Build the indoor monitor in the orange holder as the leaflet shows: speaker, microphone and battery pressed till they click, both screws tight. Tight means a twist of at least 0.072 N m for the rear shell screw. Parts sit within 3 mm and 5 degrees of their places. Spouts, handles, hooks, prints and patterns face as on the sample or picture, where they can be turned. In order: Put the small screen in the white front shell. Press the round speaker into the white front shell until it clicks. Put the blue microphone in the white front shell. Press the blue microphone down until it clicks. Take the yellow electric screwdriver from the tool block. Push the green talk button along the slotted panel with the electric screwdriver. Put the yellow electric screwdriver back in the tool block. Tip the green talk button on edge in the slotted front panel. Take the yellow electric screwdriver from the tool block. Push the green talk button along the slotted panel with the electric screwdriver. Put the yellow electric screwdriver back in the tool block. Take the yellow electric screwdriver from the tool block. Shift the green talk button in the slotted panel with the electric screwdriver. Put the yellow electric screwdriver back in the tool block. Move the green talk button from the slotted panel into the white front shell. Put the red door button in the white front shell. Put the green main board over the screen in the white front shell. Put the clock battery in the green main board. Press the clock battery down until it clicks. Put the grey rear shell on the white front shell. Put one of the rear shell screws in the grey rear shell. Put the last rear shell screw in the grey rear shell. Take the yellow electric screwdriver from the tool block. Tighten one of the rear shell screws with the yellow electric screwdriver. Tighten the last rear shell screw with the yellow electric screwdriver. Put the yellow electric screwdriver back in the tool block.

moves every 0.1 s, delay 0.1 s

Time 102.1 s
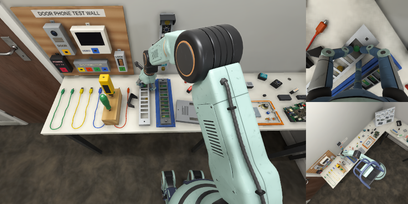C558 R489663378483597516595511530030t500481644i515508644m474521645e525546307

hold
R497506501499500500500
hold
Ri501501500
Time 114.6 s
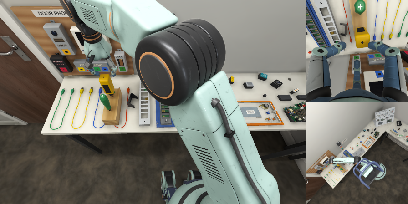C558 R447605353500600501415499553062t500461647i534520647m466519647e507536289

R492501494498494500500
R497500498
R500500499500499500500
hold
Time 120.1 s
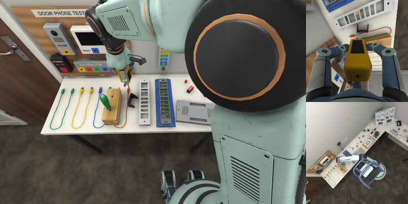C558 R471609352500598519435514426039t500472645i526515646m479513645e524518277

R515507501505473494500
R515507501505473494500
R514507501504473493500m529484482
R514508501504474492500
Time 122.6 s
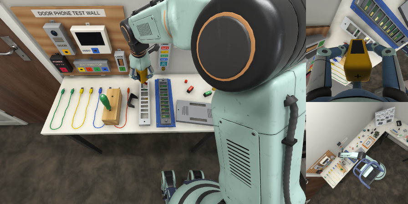C558 R486622365501599512510512401039t500472645i526515646m479513645e526526289

R499499508495507501500i465474473m526484485
R499499504497504500500
hold
R500499500
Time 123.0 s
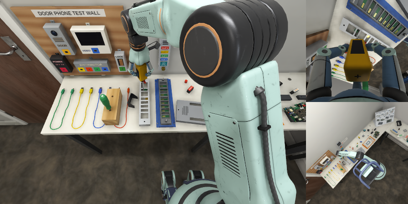C559 R485622367501600505502505400040t500472645i526515646m479513645e524529292

hold
hold
hold
R500501501
R501503503500499500500i465473472m526485485
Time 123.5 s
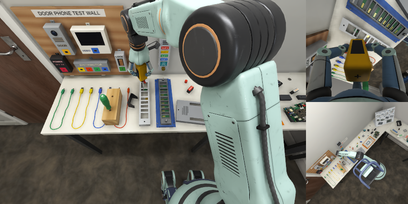C558 R485622367501600505502505400040t500472645i526515646m479513645e524529292

R501505503
R501506502499500501500
R500505501t501529485i466473473m525485486
R500505502499500500500
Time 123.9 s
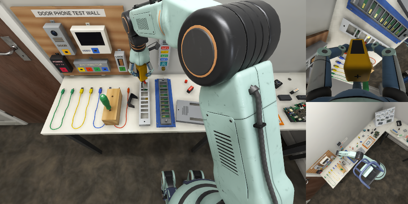C558 R486624369500600505502505400040t500472645i526515646m479513645e524531294

R500506501
R501506500
R501505500
R501505499
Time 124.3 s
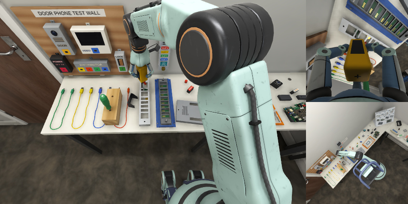C559 R486627369501600504502504400040t500472645i526515646m478513645e524532295

R501504497502498500500
R501501495505496500500
R501499492507495500500
R501499491507495500500t501529485i465473472m524486487
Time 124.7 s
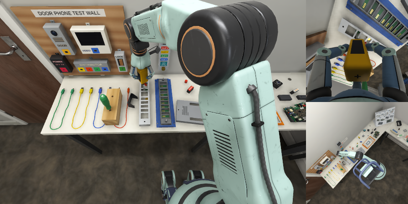C559 R486628367500600509506509401040t500472645i526515646m478513645e525529292

R501500492506495499500
R501501494505496499500
R500500496503498500500t501529485i466473473
hold
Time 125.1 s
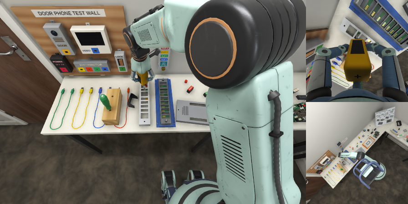C558 R487629365500599517512517402040t500472645i526515646m478513645e526525288

hold
hold
R500495500
R500491499500499500500
R501487498
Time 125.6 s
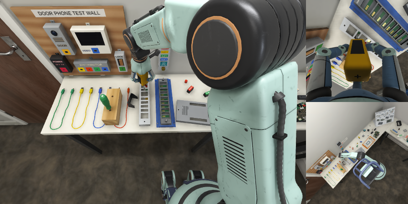C559 R487628364500598517513517402040t500472645i526515646m478513645e526525288

R501486496501499500500
R501490490504495499500t501529485m523486488
R502495483508492498500
R503499478511490498500
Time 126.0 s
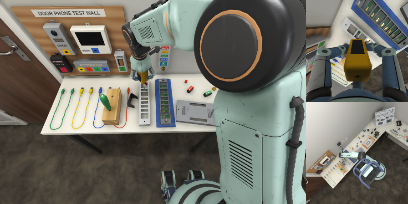C559 R487623361500598522519521404040t500472645i526515646m478513645e528519281

R502501475512488497500
R502503475512488496500t501529485i466472472
R502505476513488496500
R503507477513489495500
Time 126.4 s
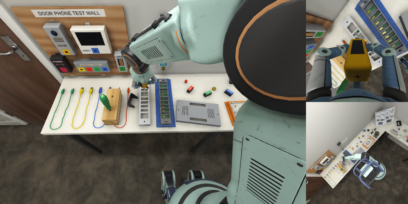C558 R488624352499592539536537414040t500472645i526515646m478513645e532513271

R503508477512489494500
R502509478512489494500
R503510478513490494500
R503512478513490493500
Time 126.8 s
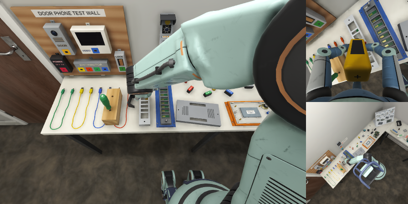C558 R489628342499583556553548430040t500472645i526515645m478513645e532511266

R503513480513491493500
R502514481514491493500t501528485i467472473m523487489
R501513481513491493500
R501510485510494494500t501529485
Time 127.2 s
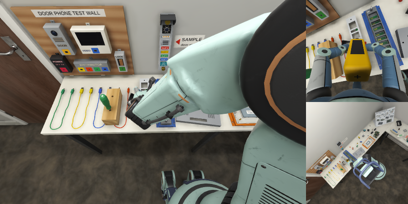C558 R490633333498570571567554449040t500471645i526515645m478513646e526513267

R501507491507496496500t501530484i466472472
R501504496
Rt501529485i467472473
R500499500
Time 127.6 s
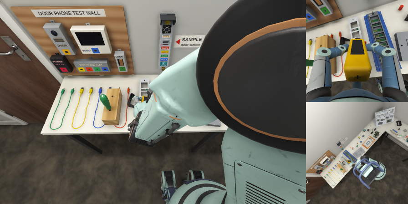C558 R491635330497564577572554457040t500472645i526515645m478513646e522514269

hold
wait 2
R501503500
R501506500
R501507503
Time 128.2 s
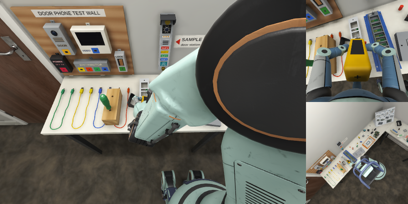C558 R491636330497564576572554457040t500471645i526515645m478513646e522515270

R501507506501500501500
R500507507
R500507507
R500507507t501529485i467471472m522487489
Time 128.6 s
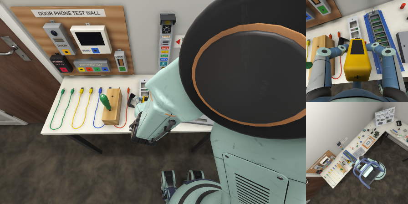C558 R491639332497564577572555457040t500471645i526515645m478513646e519518273

R500507507501500500500
R499506507
R500506507501500500500
R500506506502500500500
